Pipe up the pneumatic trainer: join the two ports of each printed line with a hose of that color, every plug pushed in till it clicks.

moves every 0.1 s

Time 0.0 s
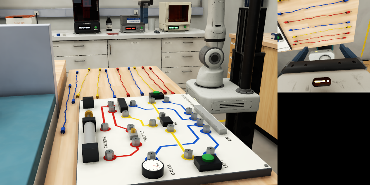C518 R506524623500600500487500599110e599469631

hold
B500500498
B499500492
B498500482
B498500469
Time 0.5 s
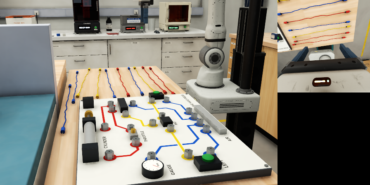C518 R507523625500600500489500599110e599469632

R500500501 B497500457
B496500447
B496500436
B495500426
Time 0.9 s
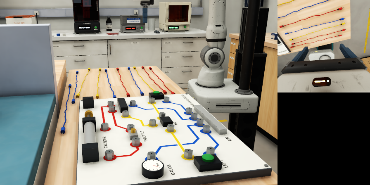C518 R508524637500600500500500600110e600469633

R500500501 B494500415
B493499407
B494499398
R499501502 B493499391
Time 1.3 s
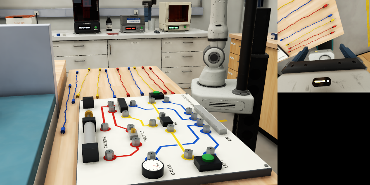C518 R513524656500600500518500598110e603469635

R500500500500501500500 B492500384
B493498381
B493498378
R500500500 B492500377
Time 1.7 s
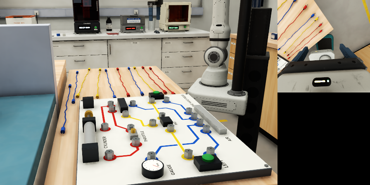C518 R525524679500600500542500591110e607469637

B493498377
B493498380
B490501382
B493496391
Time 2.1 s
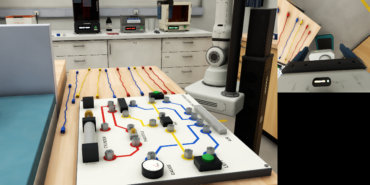C518 R542523699500600501563500577110e610469638

B493496395
B491498400
B494494409
B494494417
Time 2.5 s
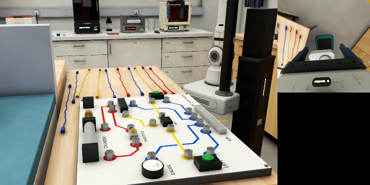C518 R559524715500600500578500563110e614469639

B493496425
R498498494 B495494436
B495493445
R499501500500499500500 B494494455
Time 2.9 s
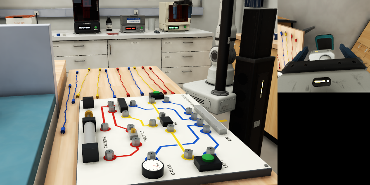C518 R570524719500600500585500553110e616469639

B496493466
hold
B494493485
R498499498 B489493490
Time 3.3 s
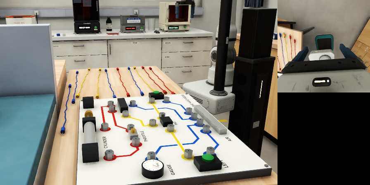C518 R574524720500600500586500550110e617469639

B483493491
B478493491
B473494490
B467494488
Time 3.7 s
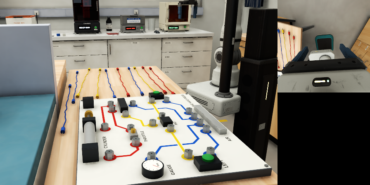C518 R577524712500600500586500551110e621469632

B462495486
B458496484
B454497483
B450498483
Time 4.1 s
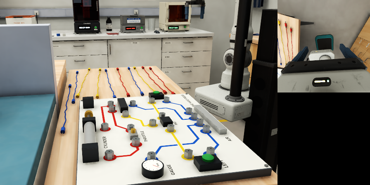C518 R586524696500600500586500552110e630469617

B447498483
B444499483
B442500483
B441500483
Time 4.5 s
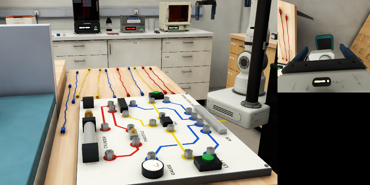C518 R599524676500600500586500552110e641469597

B440501483
B440502483
B440502484
B441503486
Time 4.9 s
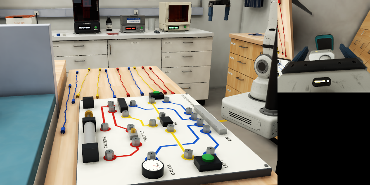C518 R612524654500600500586500551110e654469575

B442503487
B444503490
B447503493
B450503494
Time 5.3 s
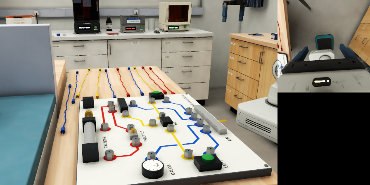C518 R626523634500600501587500549110e667469554

B454504496
B458504498
R500500500 B462504502
B467503504
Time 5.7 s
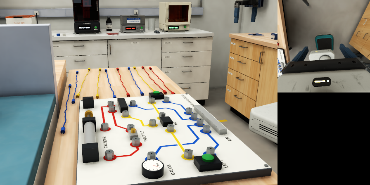C518 R636523619500600501588500548110e676469538

B472503506
B477503507
B483503507
B489503507
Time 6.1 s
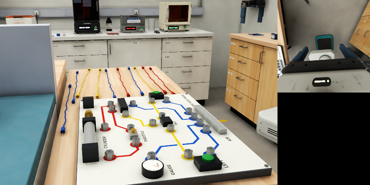C518 R640523611500600501588500548110e681469529

hold
B500503510
B504503515
B508503522
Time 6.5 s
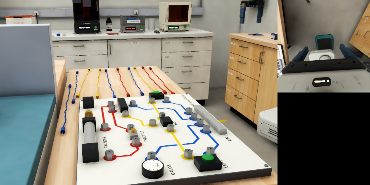C518 R638523611500600500587500550110e681469528

B513503530
B516503538
R499500500 B519503546
B522503554
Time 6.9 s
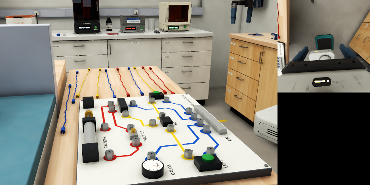C518 R624523610500600500581500559110e676469532

B525504561
R499501500 B527504567
B529504575
R499500499 B532506580
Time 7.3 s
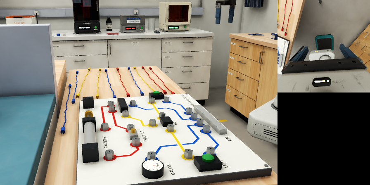C518 R605523608499600500571500570110e667469539

B533505586
B534506593
B536509595
B535507594
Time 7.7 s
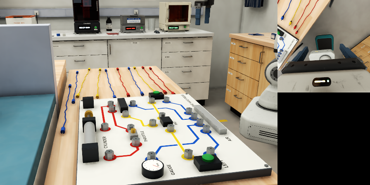C518 R572524596500600500550500587110e654469546

B534507596
B538513587
B537510584
B534508581
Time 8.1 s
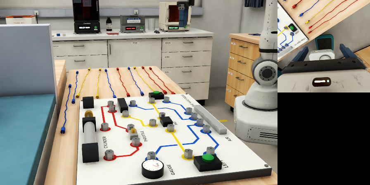C518 R549523577499600500525500597110e639469550

B537513574
B532510573
B529509571
B528514561
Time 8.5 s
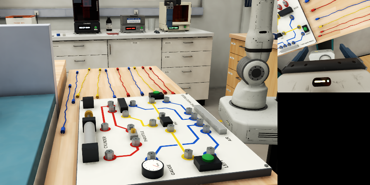C518 R530523556499600500503500600110e624469550

B525514558
B520512555
B519516544
R497502496 B515516539
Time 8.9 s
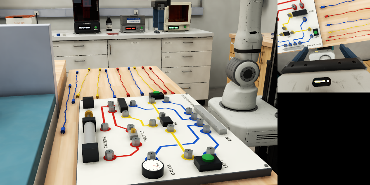C518 R518524538500600500487500599110e612469548

B511516533
R502498503 B509518523
B506518514
B502518507
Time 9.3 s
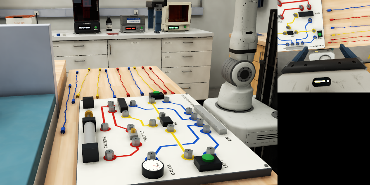C518 R515524532500600500480500598110e607469547

R502499502
hold
hold
hold
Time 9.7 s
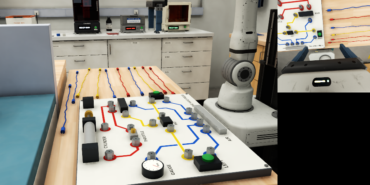C518 R516524532500600500480500598110e607469547

hold
hold
hold
R498503502499502499460 B500500500
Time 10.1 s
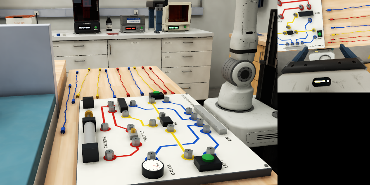C518 R516524532500600500480500598110e607469547

R496508504498505497460
R493515507496511494460
R490521510495516492460
R487527512493520489460
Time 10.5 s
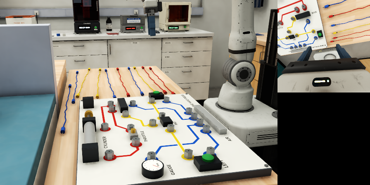C518 R512531535509599492499508600080e601469546

R486531513491522488460
R485533514491524487460
R485532514491525487460
R483532514491525487464
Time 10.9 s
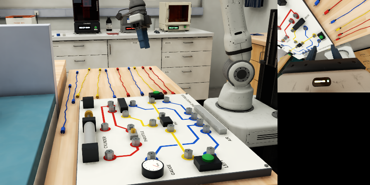C518 R506545541522594473537518591044e586471548

R483532514491524487500
R483532514491524487500
R483531514491524487500
R483531514491525487500
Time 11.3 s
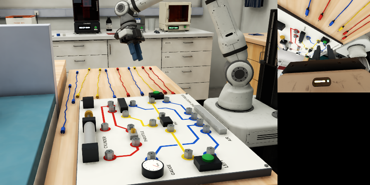C518 R499557546526585455566519573022e569477555

R482531514492525487500
R481531514492524487500
R481531513491524488500
R483531511492522489500
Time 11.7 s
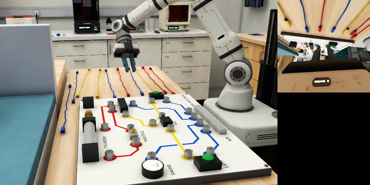C518 R490572553520571433592509537022e556484564

R486530508493519490500
R490527504495515492500
R493523501497510495500
R497516499498505497500
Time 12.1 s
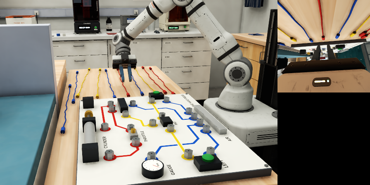C518 R486583554514565425598501519022e549491570

R498510499499503499500
R499504499
hold
hold
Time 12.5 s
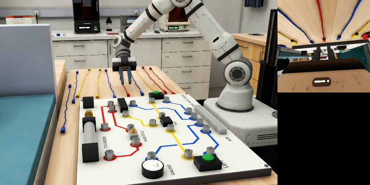C518 R486585554513564424599501517022e547492571

hold
hold
R501503495
R503506489
R504510482
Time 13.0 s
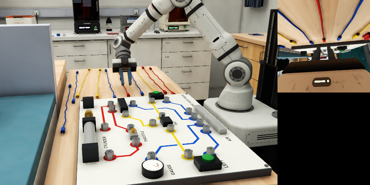C518 R486586553513564424599501517022e547492570

R505512479500499500500
R504514483
R503514489
R501513495
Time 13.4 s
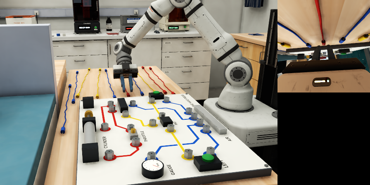C518 R488592545513564425598501518022e545493567

R501511498
R501510499
R500508500
R500504500
